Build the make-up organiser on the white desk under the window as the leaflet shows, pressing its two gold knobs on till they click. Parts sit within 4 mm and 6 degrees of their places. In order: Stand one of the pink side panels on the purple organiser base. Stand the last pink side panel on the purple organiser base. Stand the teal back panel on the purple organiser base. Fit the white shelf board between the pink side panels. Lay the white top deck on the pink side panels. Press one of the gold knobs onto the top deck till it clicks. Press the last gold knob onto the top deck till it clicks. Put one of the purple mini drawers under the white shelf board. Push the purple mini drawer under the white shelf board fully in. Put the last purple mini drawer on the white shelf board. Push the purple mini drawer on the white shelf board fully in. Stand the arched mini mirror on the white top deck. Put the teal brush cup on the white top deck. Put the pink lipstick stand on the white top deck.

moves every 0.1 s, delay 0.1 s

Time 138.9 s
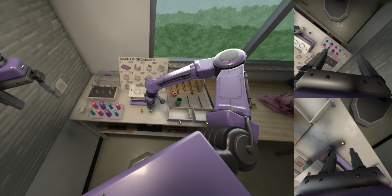C555 R508661344500600500445500417044e578560329 L411570297500600500409500457094e386528218 E474554

R500524498e494512504
R500511500e496506502
R500505499
hold
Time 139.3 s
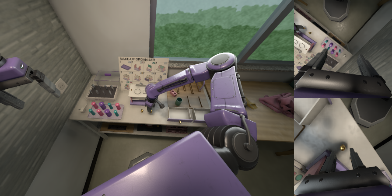C555 R508670342500600500444500417044e575565330 L411570297500600500409500457094e386528218 E474554

R500501500
hold
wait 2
R501505500
R501512501
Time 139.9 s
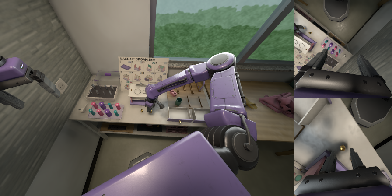C555 R508670342500600500444500417044e575565331 L411570297500600500409500457094e386528218 E474554

R501523501
R501529501
R501527500
R500520500e495513502
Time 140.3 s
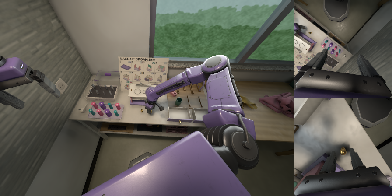C555 R509679343500600500444500417044e572568332 L411570297500600500409500458094e386528218 E474554

R500511500
hold
hold
R500500500500500500460
